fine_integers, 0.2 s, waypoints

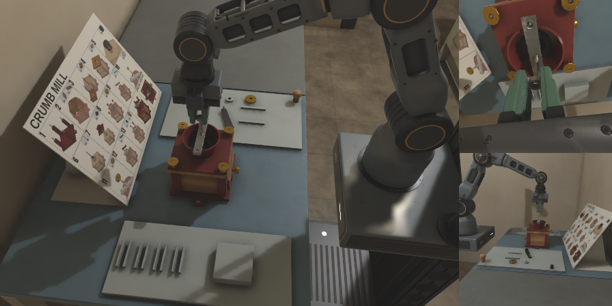R 524 45 220, 0 0 -100, -100 -2 0, 15. Base. Camera 399 614 782, 7 -64 -77, -99 -12 2
52394,4549,22036,22441,-21946,39,1487,0,0,0

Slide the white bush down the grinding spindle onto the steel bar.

52418,4350,21236,22442,-21947,42,0,3,0,2
